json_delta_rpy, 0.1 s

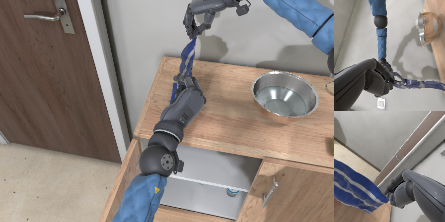R 655 -562 1029, 17 5 -98, 95 26 17, 0, tips 16 49 119, 24 54 124, 6 54 124, -13 49 121. L 579 -350 1023, 66 -73 -19, 55 64 -54, 0, tips 16 -46 121, 24 -56 124, 6 -51 123, -13 -49 121. Camera 339 95 1513, 36 -55 -75, -85 -52 -2

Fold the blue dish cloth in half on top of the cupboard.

{"right": {"position": {"x": -1.2, "y": -0.6, "z": -1.4}}, "left": {"position": {"x": -1.4, "y": -0.3, "z": -1.6}}}
